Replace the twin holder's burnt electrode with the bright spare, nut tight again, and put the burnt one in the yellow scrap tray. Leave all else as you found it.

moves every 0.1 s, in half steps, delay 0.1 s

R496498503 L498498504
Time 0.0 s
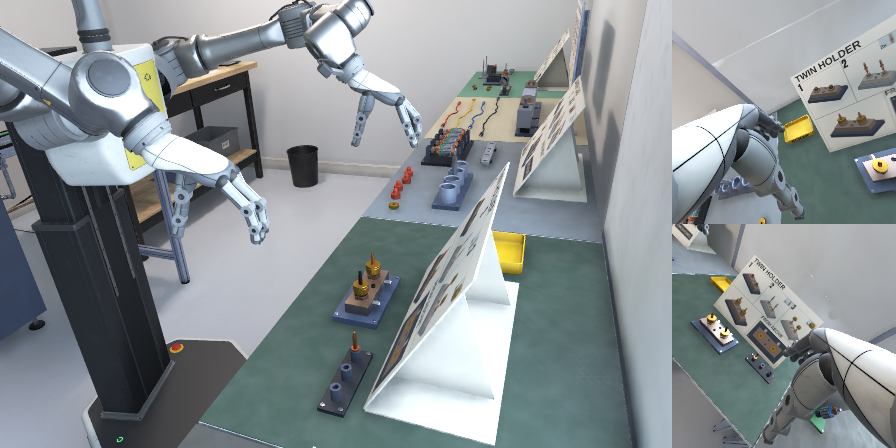C526 R451577408500600500599500486104t509490633i525612635m507613635r489613631e348482413 L519577499500600500401500513104t509510633i525388635m506387635r489387631e474524589

B503500495
R498498504 B511499481
B521498463
B529496448
B534495440
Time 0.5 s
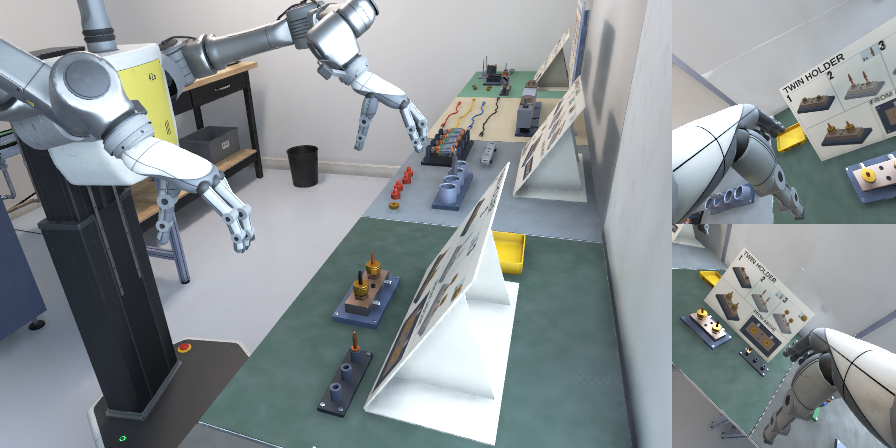C526 R444577397500600500597500477104t509490633i525612635m507613635r489613631e344482411 L521577481500600500403500523104t509510633i525388635m506387635r489387631e486524574

B534495439
B531496443
B524497456
B515499472
hold
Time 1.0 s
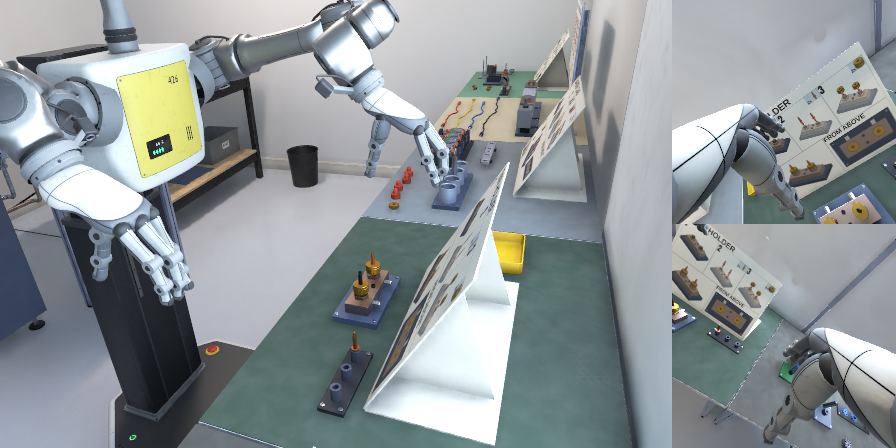C526 R431577377500600501592500460104t509490633i525612635m507613635r489613631e333481411 L521577447500600501408500540104t509510633i525388635m506387635r489387631e503523546

hold
hold
hold
hold
hold
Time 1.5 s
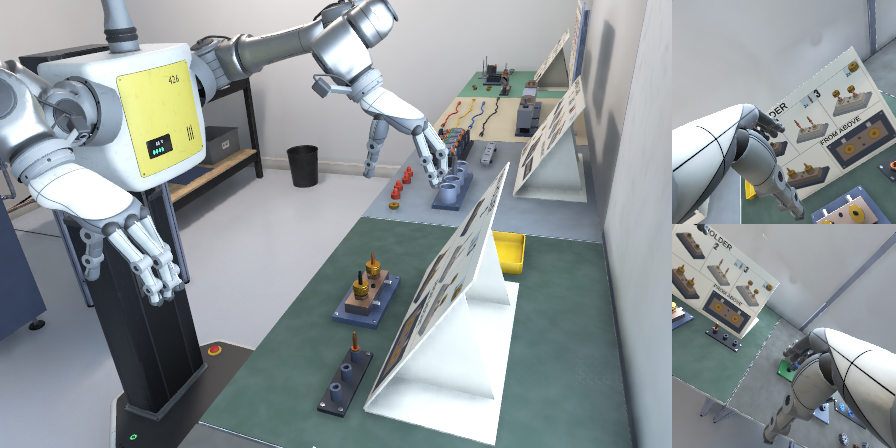C526 R430577377500600500591500460104t509490633i525612635m507613635r489613631e333482411 L521577447500600500408500540104t509510633i525388635m506387635r489387631e503524545

hold
hold
hold
hold
hold
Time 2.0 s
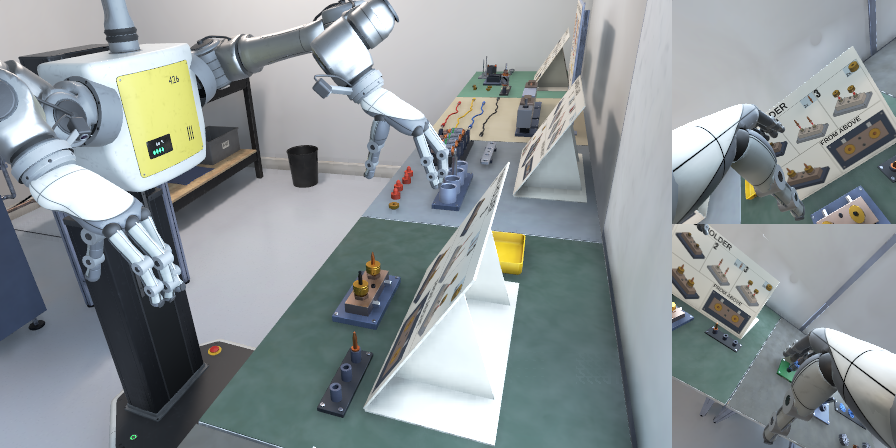C526 R430577377500600500591500460104t509490633i525612635m507613635r489613631e333482411 L521577447500600500408500540104t509510633i525388635m506387635r489387631e503524545

Rr500495501
Rr499471498
Ri501500500r499437474
Rr501438447
Rr505465447
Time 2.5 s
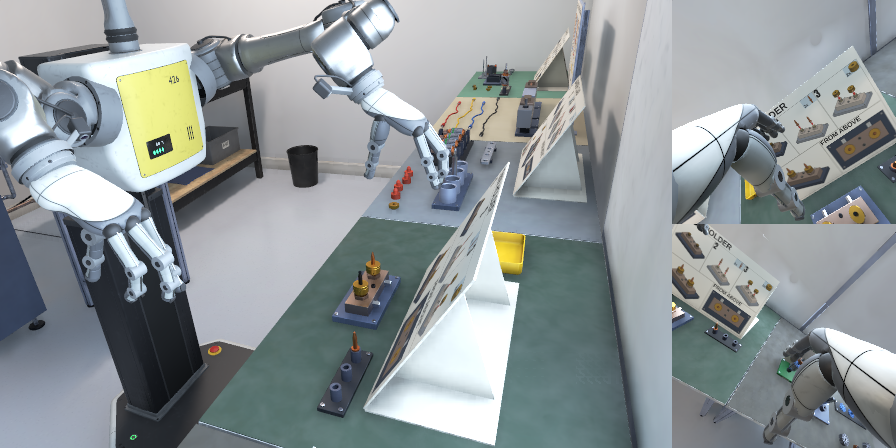C526 R430577377500600500591500460104t509490633i526612635m507613635r487552607e333482411 L521577447500600500408500540104t509510633i525388635m506387635r489387631e503524545

Rr503493467
Rr499499488
Rr500499495
hold
Li498500500m499513500r500505501
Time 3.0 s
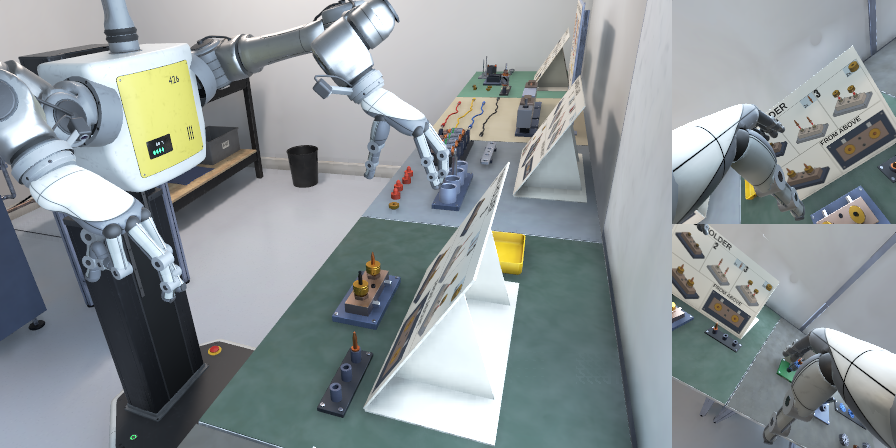C526 R430577377500600500591500460104t509490633i526612635m507613635r489543572e333482411 L521577447500600500408500540104t509510633i525388635m506387635r489387631e503524545

Li495500500m498542489r499529498
Li493500500m499560463r499563474
Li494500500m501549448r501562447
Li496500500m502523458r505535447
Lm501505479r503509469
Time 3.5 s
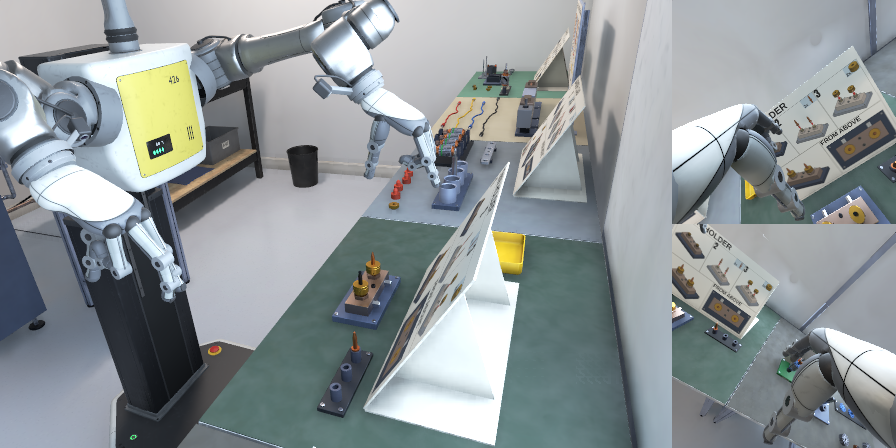C526 R430577377500600500591500460104t509490633i526612635m507613635r490543572e333482411 L521577447500600500408500540074t509510633i517388634m506452586r490456585e503524545

Lr499501488
Lr500501494
R498494504t501505501i500497501m500497500 L497500510t501495501i500503501
R498486504t501508501i500493501m500494500e500500500 L497504523500504500500t501492501i500506501
R500480504t502510500i500490500m500491500e497500501 L497510546500506500500t502490500i500509500
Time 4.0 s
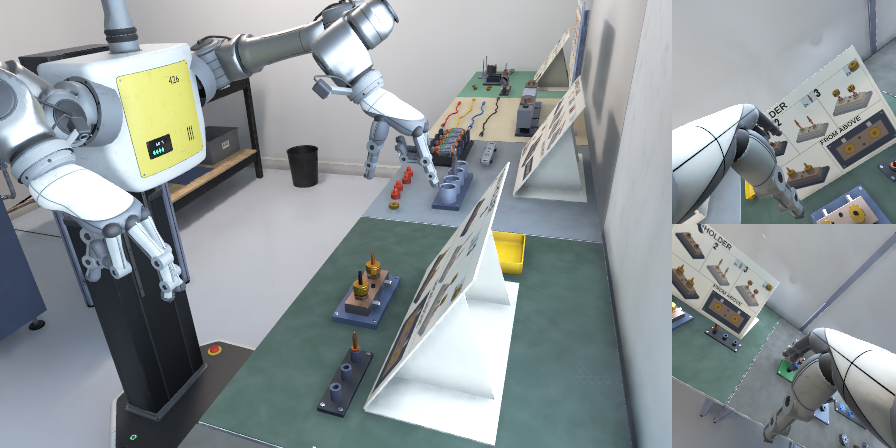C526 R430576377500600500591500460099t509494634i526609636m506610635r490543572e333481411 L521578448500600500409500541067t509506634i516393636m506453580r490457571e504524547

Rt502510500i500490500m500490500 L494516573500510500500t502490500i500510500
Rt502510500i500491499m500489500 L494522596500514500500t502490500i500509500
Rt502510500i500491500m500489500 L492528613500516500500t502490500i500510500
Rt502511500i500490500m500489500 L490532621501518503500t502489500i500511500
R496498503t502511500i500490500m500489500 L489532622501518503500t502489500i500510499
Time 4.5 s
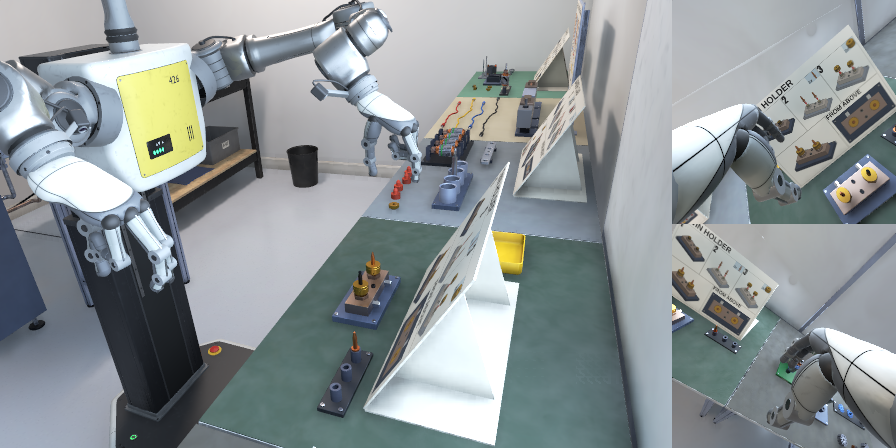C526 R431574377500600500592500460066t512510634i526593636m506593635r490543572e333481412 L519584473501600500415501552043t512490634i517409636m506453580r490457571e509526574

Rt502510500i500489500m500489500 L489530622502518501500t502490500i500509500
Rt500502500i500499500m500499500 L490532625502518501500t502491500i500510500
Rt501521497i499490499m500490498r500500498 L491532619501518503500t501492500i499510500
Rt500499500i500498500m500498500r499500500 L492528608501516503500t501493500i500511500
Rt500501500i500495500m500495500 L493522588502514501500t501493500i500505500
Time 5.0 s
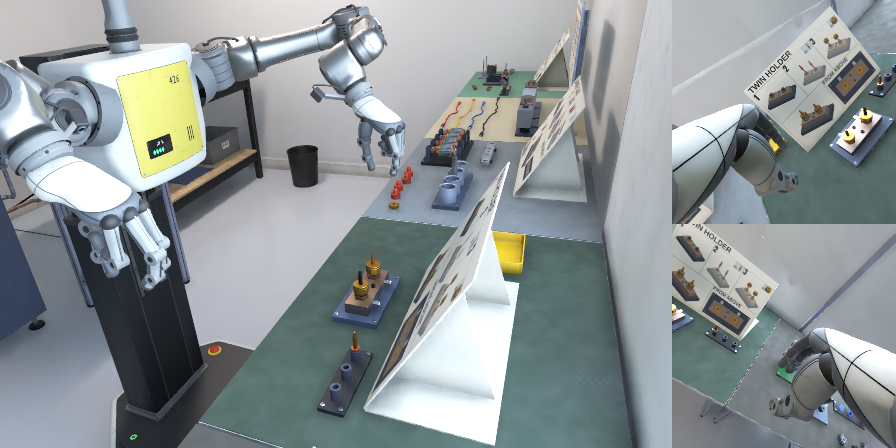C526 R430574378500600500592500460036t515528633i525580635m506580634r489543571e333481412 L516593504501600499424501565022t514476634i516424636m507453580r490457571e506530607

Rr500500501 L495516563502510501500t501492500i500505500
Ri500499500 L495508536t500492498i501511497m500500499
L498502517t500502500i500501500m500501500
Lt500501500i500501500m500501500
L499500502t500495499i500504499m501500500
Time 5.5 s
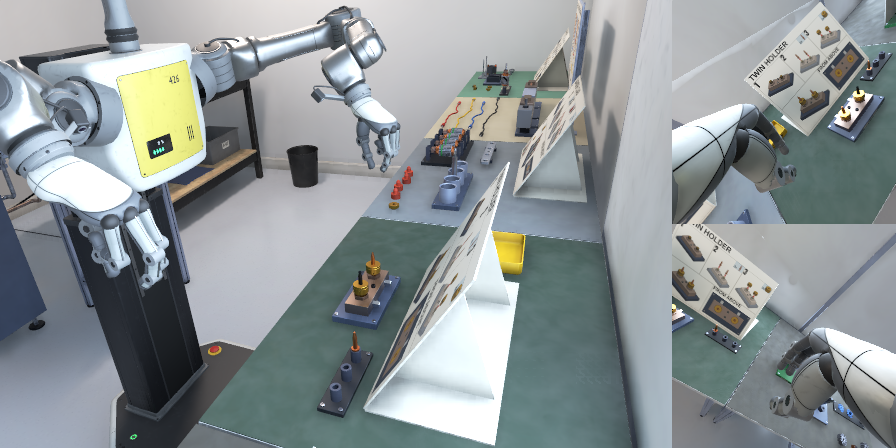C526 R430574377500600500591500460042t514522634i525580635m506580635r489543571e333481412 L516595513500600500427500569013t515471634i517430635m507453580r490457571e502530617

Lt503470490i505528489m500500497r500499498
Lt500501501i500499501m500499500r500499500
Lt499503501i496496501
R496496503 L496496503t498508503m500500497r500500497
L496496503500502500500t499505501i496494501m500500501r500500501
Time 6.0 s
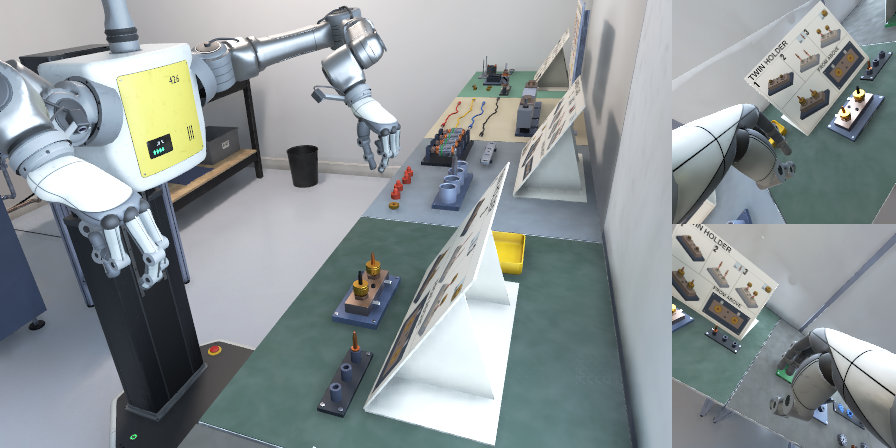C526 R430574378500600500591500460042t514522634i525580635m506580635r489543571e333481412 L516595513500600500427500569004t516465633i518436634m507453579r490456570e502530617

R496496503 L498498504t499504501i498495501
R496498503 Lm500500502
Lm500500501
hold
R501496503
R505494498501498494500
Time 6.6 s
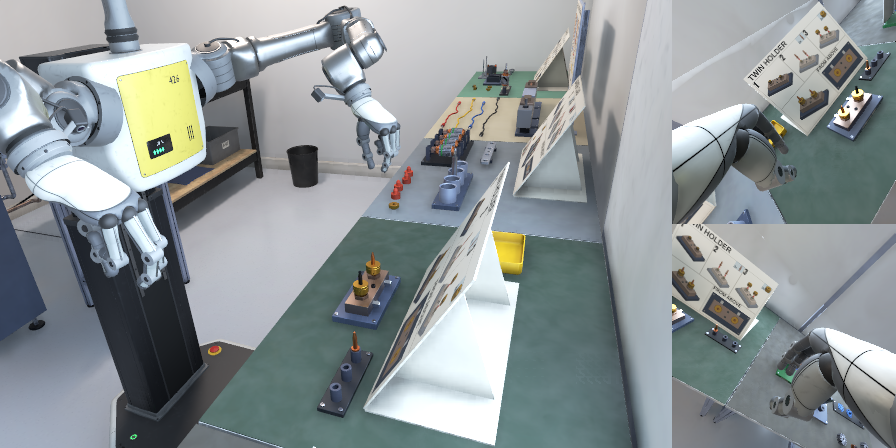C526 R430574378500600500591500460042t514522634i525580635m506580635r489543571e333481412 L516595513500600500428500569011t515469634i516431635m507453580r490456572e502530617

R515492492500496487500
R525490486499492479500e481540468
R538486483501488471500e477556457
R546486485502484465500
R555488490503480463500
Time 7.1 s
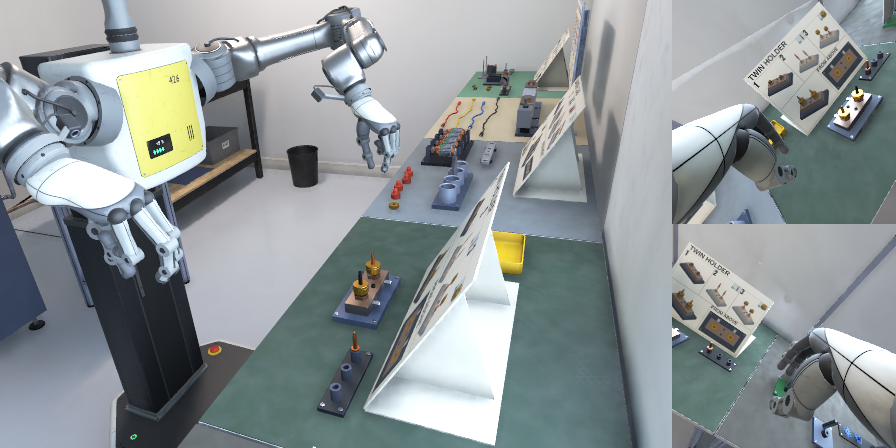C526 R439571374521598502593481468042t514521634i525580635m506580635r489543571e328491404 L516595513500600500428500569011t515469634i516431635m507453581r490456572e502530617

R565492500504476462500
R576500510502472461500
R585508523503470463500
R594516540504466466500
R603524558504460471500
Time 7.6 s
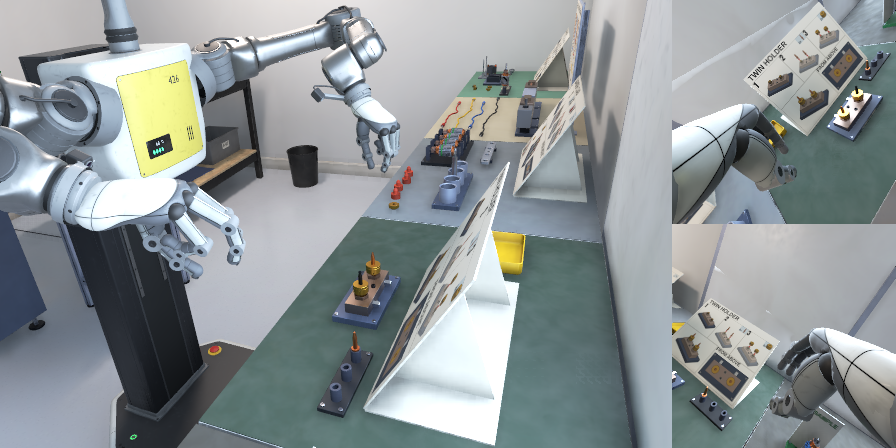C526 R462572379549586515587452491042t514521634i525580635m506580635r489543571e332517388 L516595513500600500428500569011t515469634i516431635m507453581r490456572e502530617

R607534580503456477500
R615544613499446484500e630594448
R609554633497444492500e645582462
R597558644492444498500e652556479
R580562651487444504500e656536495
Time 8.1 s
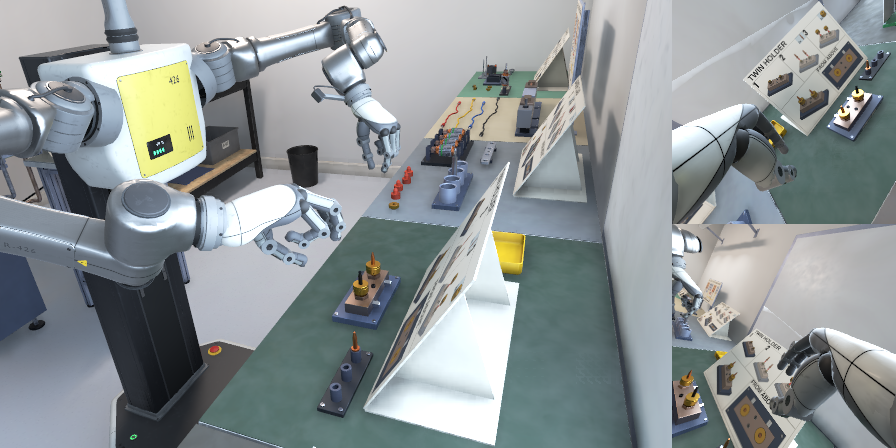C526 R490585408546581537576443530042t514521634i525580635m506580635r489543571e364538376 L516595513500600501428500569011t515469634i516431635m507453581r490456572e502530617

R563562649479444510500e655518510
R546566638472444515500e656500524 Le502504496
R531566619468448519500e646482535
R519560598463454519500e633470544
R510558573461460518500e617470549
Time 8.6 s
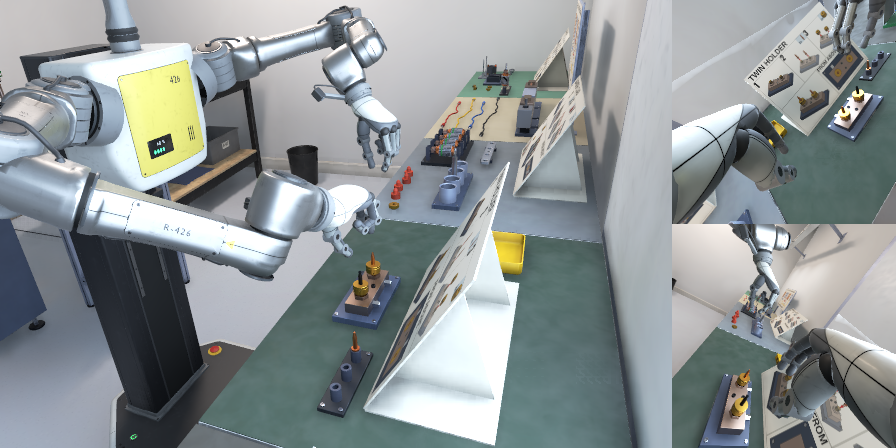C526 R500604442516594530556467576042t514521634i525580635m506580635r489543571e402537383 L516595513500600500428500569011t515469634i516431635m507453581r490456572e502530617

R506546550463466515500e598464550
R502536530466472514500e579466547
R500526518469478511500e564472542
R501516507477486506500e543482529
R499508502485492503500
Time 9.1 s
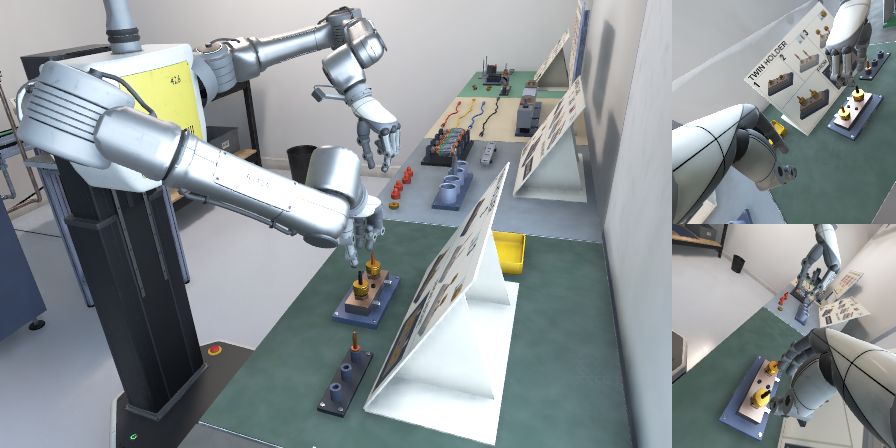C526 R501614449501600503538497592042t514521634i525580635m506580635r489543571e421529394 L516595514500600500428500569011t515469634i516431635m507453581r490456572e502530617

R497502501
hold
hold
R497512501i500499500
R497530501t500502500i500498500m500499500
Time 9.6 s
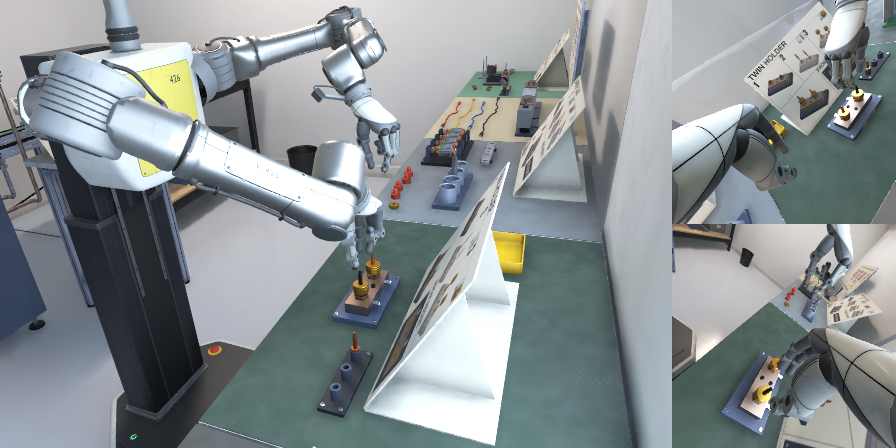C526 R501616449500600500537500593042t514521634i525580635m506580635r489543571e423529395 L516595514500600500428500569011t515469634i516431635m507453581r490456572e502530617

R497542501t501511498i500494499m500495499r500500498
R498546499t500501500i500499500m500499500r500500499
R496546498i500501500r500500501
R496542500t499497501i500500501m500500501r500500501
R497534501t500503500i500495500m500495500
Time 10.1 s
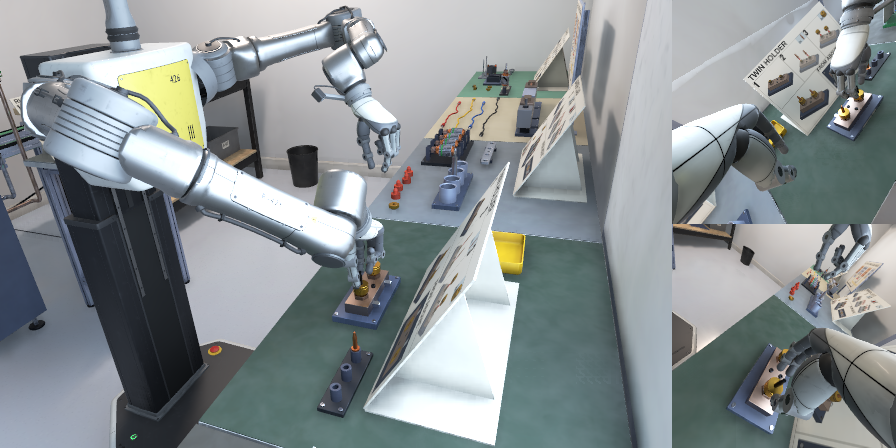C526 R501628448500600500537500593038t514524634i525578635m506578635r489543571e424537395 L516595514500600500428500569011t515469634i516431635m507453581r490456572e502530617

R497528501t501508500i500491500m500492500
R499514502t502510501i500489500m500490500
R497504501t502510501m500489500
Rt500499500i500498500m501500500
Rt501513495i499493497m500495497r500500498
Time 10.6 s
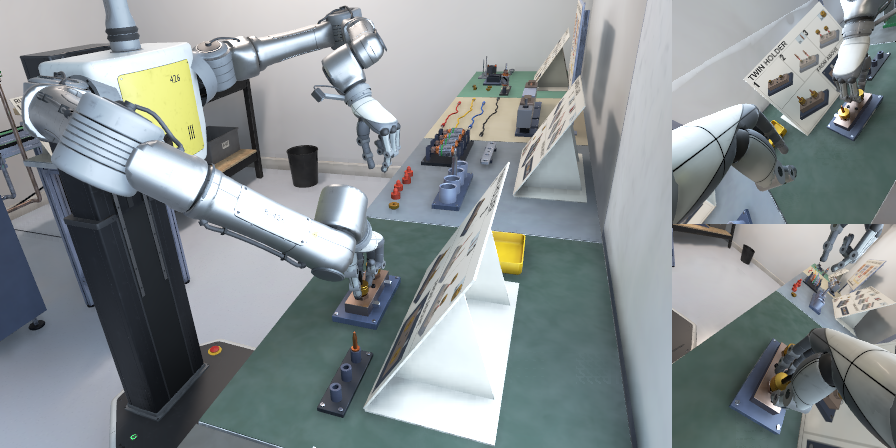C526 R501632449500600500537500593024t515529636i526569637m507570637r489543571e425540395 L516595514500600500428500569011t515469634i516431635m507453581r490456572e502530617

Rt503528489i498486494m499488493r500500497
Rt504537484i497481493m499483492r500500497
R497498501t504535485r500500497
R497498501500498500500t504535485i496481493m500482492r500500497
R499496502500490500500t504535485r500500497
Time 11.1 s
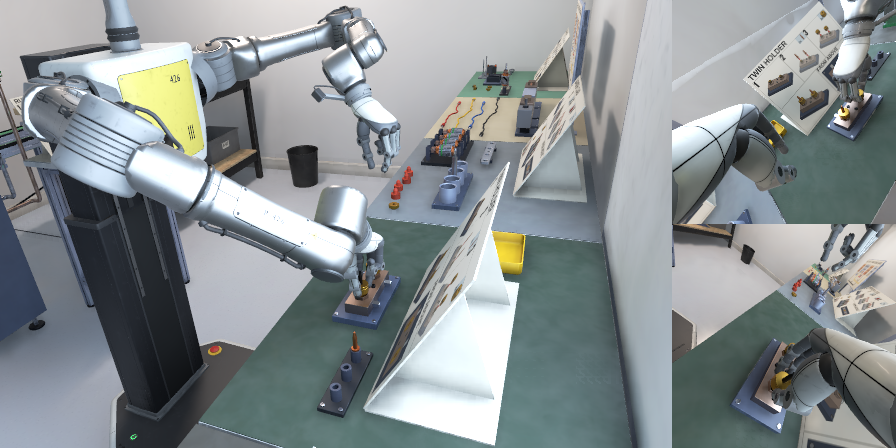C526 R501632448500600500536500593020t516532633i526568635m506570635r489543567e425540395 L516595513500600500428500569011t515469634i516431635m507453581r490456572e502530617

R499498502500480500500t504535485r500500497
R499498502498468499500t504535485r500501497
R499496502498456499500t504535485m499483493r500501497
R499498502500444500500t504535485r500501497
R499498502500436500500t504535485r500501498
